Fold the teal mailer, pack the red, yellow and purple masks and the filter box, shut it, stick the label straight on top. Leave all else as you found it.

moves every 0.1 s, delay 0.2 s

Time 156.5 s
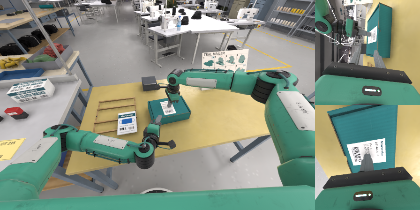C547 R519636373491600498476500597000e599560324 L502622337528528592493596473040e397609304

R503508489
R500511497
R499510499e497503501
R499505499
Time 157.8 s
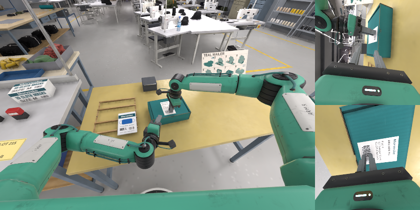C547 R521637366492600498476500597021e604560322 L502621337527528592493596474051e397609304

R532459507e523480487 L500484499
R539465509500500500515e523483486 L500485499501500500506
R542469510e523487485 L500485499
R541470509500500500509e523489484 L500485499500500500506
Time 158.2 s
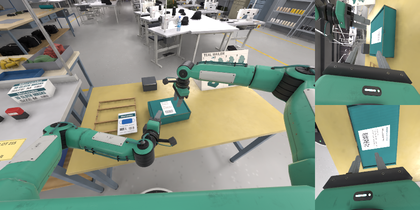C547 R531621368492600498476499597055e611552319 L502614337527528592492596473064e398607306

R536474507e517490487 L500486498
R528479506 L499486499
R516488503 L499491499
R505494501
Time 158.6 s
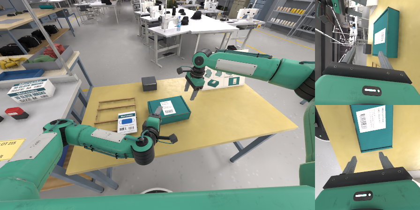C547 R546610372491600498476499597070e621547311 L502609337528527592492596474070e399605308

L499500499
hold
hold
hold
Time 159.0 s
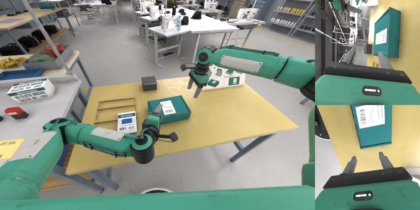C547 R550607373491600498476500597070e623545310 L502606337527527592492596474070e399604309

hold
hold
hold
hold
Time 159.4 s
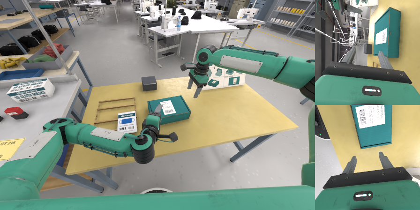C547 R550607373491600498476500597070e623545310 L502606337527527592493596474070e399604309

hold
hold
hold
hold
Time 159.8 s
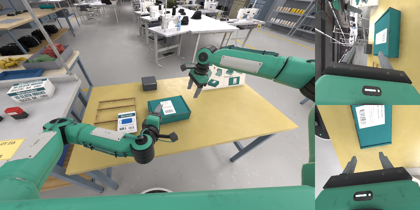C547 R550607373492600498476500597070e623545310 L502607337527527592493596474070e399604309

done
